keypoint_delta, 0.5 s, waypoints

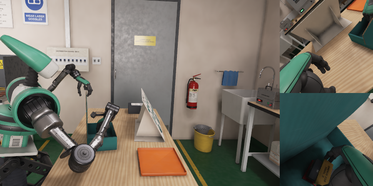R -206 499 1144, 1 100 0, -55 0 83, 65, tips 15 7 124, 23 87 125, 6 87 125, -10 43 56, -22 41 51. L -399 322 1480, -1 100 -1, -100 0 5, 40, tips 16 -19 124, 23 -74 125, 6 -74 125, -10 -41 66, -22 -39 59. Base. Camera 546, 1 20 98, 100 -3 0

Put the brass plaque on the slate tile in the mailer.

R500500501510500484491501513t500490500i500508500m500508500r500498504l500499503 L500500500496500500505500500t500501500i500500500m500500500r500500500l500501500 B500500500
